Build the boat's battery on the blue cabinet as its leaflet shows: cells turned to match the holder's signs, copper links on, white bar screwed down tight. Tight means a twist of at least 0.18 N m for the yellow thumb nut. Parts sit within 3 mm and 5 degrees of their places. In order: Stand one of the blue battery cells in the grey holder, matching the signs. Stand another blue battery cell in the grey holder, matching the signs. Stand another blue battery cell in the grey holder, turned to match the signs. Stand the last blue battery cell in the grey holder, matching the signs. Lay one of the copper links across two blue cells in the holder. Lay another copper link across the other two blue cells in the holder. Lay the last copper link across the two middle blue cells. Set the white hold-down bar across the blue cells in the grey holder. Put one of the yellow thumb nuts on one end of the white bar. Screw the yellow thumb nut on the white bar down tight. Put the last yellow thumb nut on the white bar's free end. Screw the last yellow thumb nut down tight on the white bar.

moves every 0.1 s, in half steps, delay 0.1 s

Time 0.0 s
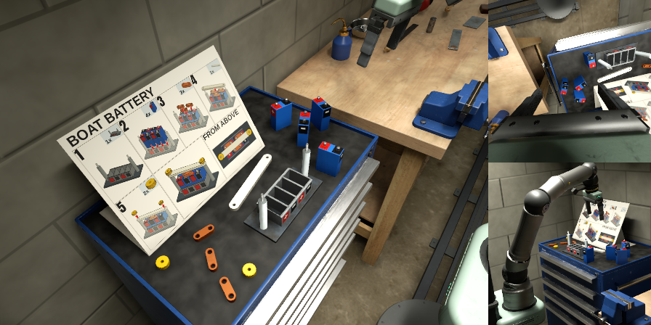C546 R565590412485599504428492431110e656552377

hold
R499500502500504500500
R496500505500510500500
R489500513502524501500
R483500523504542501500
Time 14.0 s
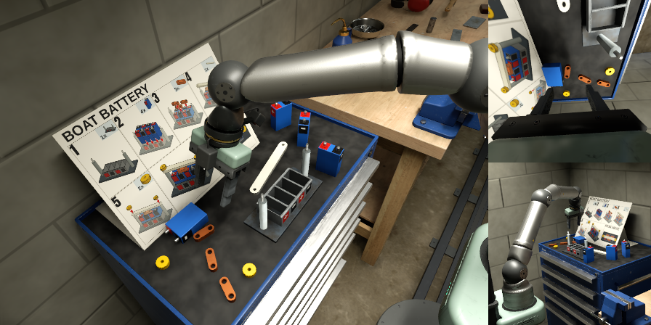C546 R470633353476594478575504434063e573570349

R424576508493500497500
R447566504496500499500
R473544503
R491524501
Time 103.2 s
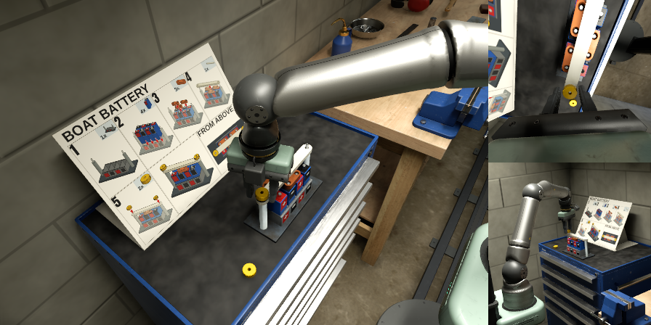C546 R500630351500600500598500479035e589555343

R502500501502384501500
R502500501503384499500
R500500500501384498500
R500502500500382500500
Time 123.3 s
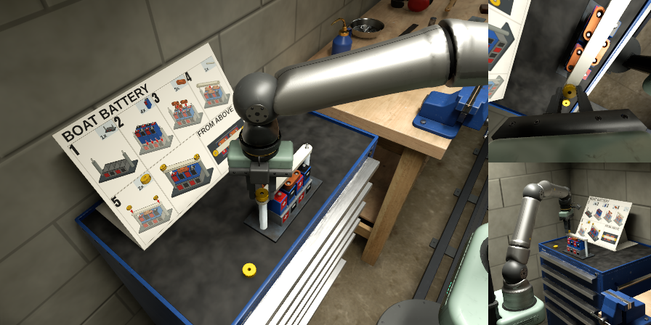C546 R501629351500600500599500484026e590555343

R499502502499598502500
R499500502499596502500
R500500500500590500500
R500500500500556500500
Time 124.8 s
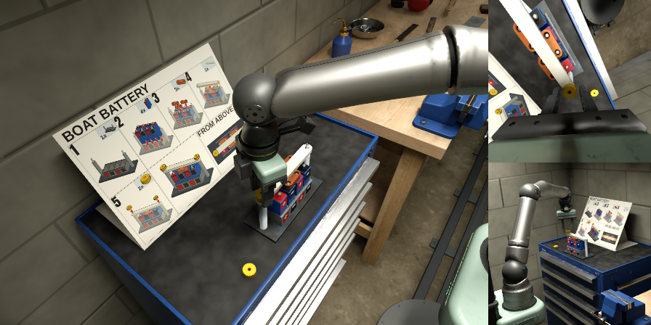C546 R500629351500600500544500410037e589555338

R501486498500496500500
R498478493500480500500
R496474488500460500500
R494484481500438500500
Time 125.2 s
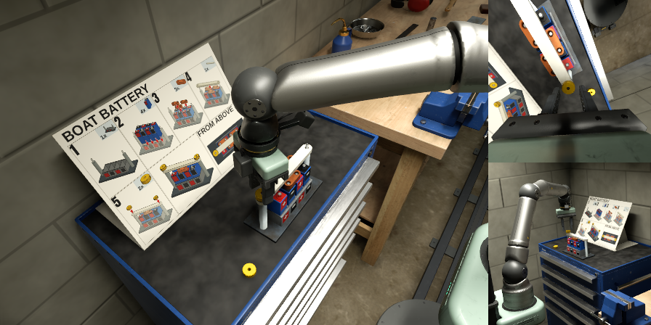C546 R500626350500600500553500415037e589555338

R493494474500422500503
R491500471501414498500
R491500473500410500500
R489500472500410500500
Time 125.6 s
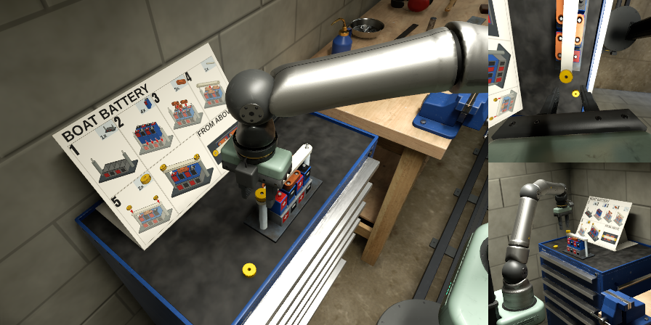C546 R498624345500600500592500461040e588555339

R490500471500412500500
R490502469500412500500
R491502471500410500500e493506512
R491502471500410500500e491508514
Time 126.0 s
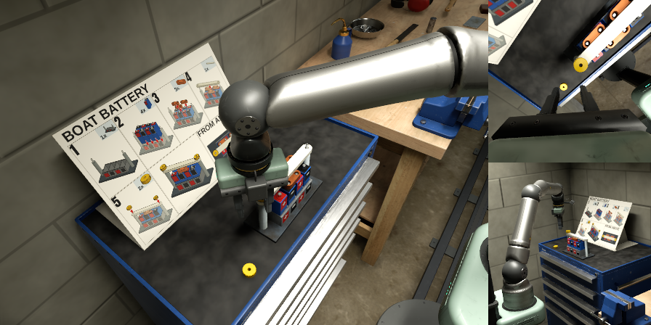C546 R496624337500600500593500537040e586557341

R491508473500410500500
R491528471500410500500
R490550471500410500500
R490568471500410500500
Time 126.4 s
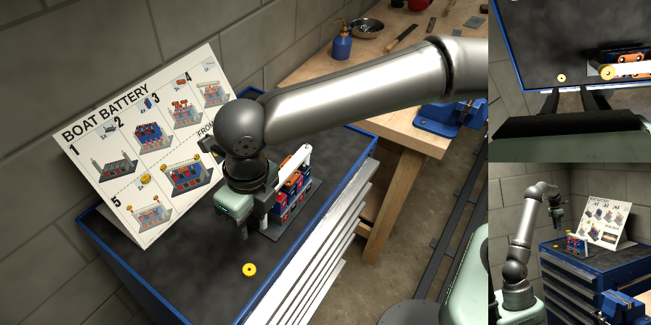C546 R494629332500600500556500583040e584558342

R491578473500414500500
R493578478500428500500
R494572483500446500500
R496550488500468500500
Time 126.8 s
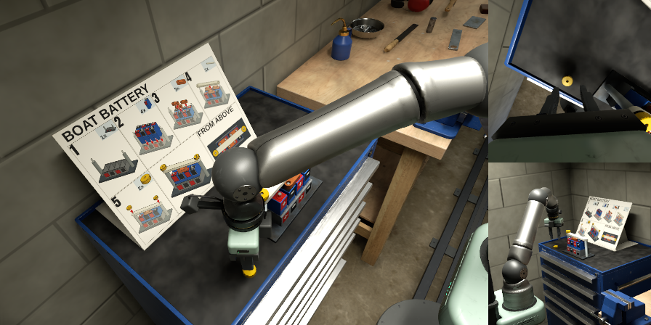C546 R493647326501600500495500600040e578564345

R500526496499488502500
hold
hold
R498500499
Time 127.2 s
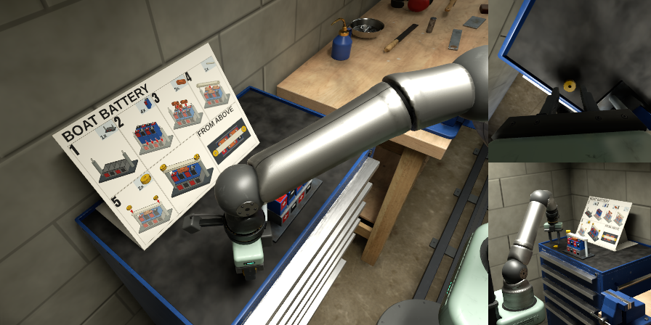C546 R493651325500600500489500599040e577565345

hold
hold
R502506501
R502512501
R499524502503500499500
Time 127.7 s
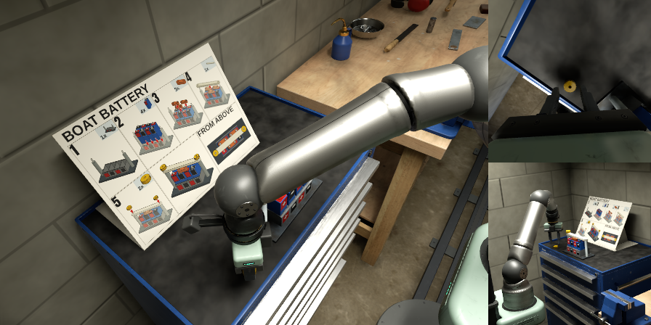C546 R493652325500600500490500599040e577565345

R499534502
R500530500
R500518500
hold
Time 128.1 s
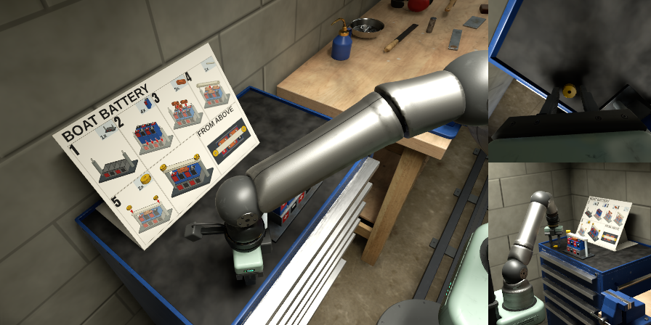C546 R493658326500600501490499599040e575567345

R500502500
R500500500499500502460
hold
hold
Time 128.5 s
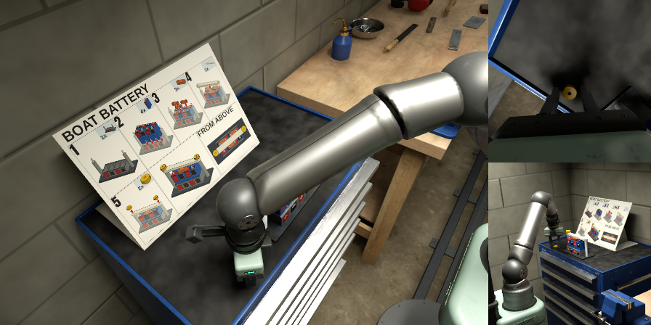C546 R492658325500600501489499599039e575567345

hold
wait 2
R500490500
R500476500
R500448500
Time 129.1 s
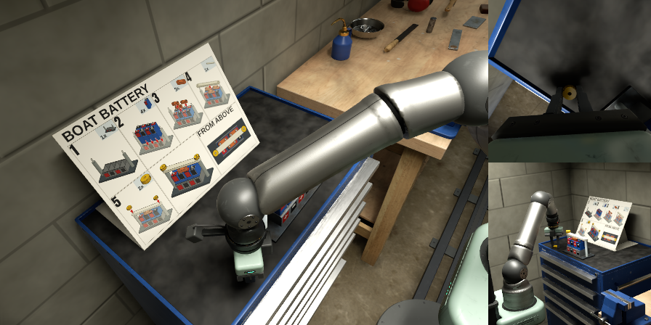C546 R492658325500600500489500599025e575566345

R502422501501498498500
R507406509501490498500
R513404522498478499500
R529408547498454499500e545472529
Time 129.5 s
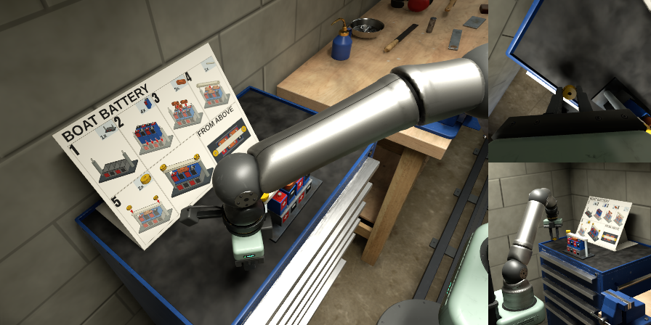C546 R493642326500600501486499599025e579563344

R544418570500430500500
R552444585501416498500
R553470586501412498500
R553490588500410500500
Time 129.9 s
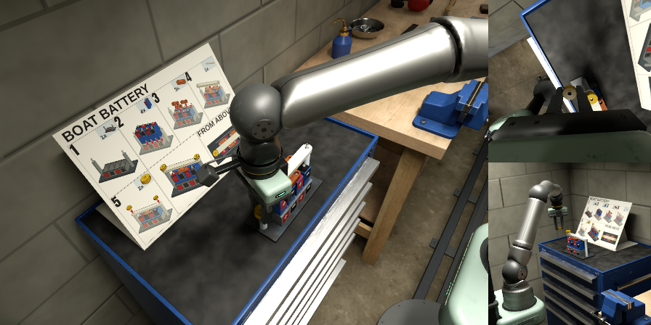C546 R503624343500600500435500576025e594555354

R555496589500408500500
R555500589501408498500
R553502588501410498500
R553500588500410500500
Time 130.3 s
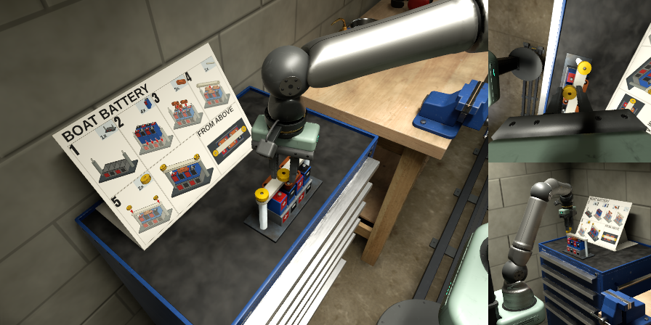C546 R515623363501600500401501516025e605551362

R553500588500410500500e548496537
R548504582500416500500
R542510571500428500500
R528512545500454500500
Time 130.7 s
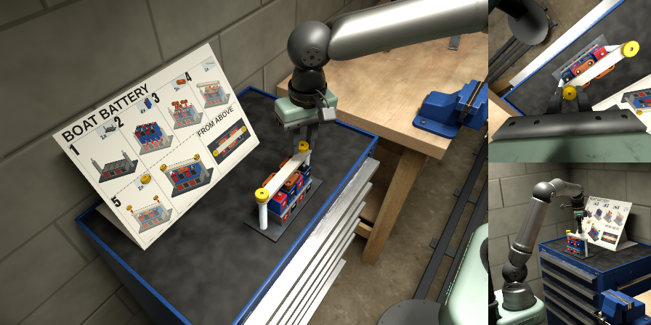C546 R524623380500600500409500459025e613551368

R514510520500478500500
R502506505
R499502502500498500500
hold
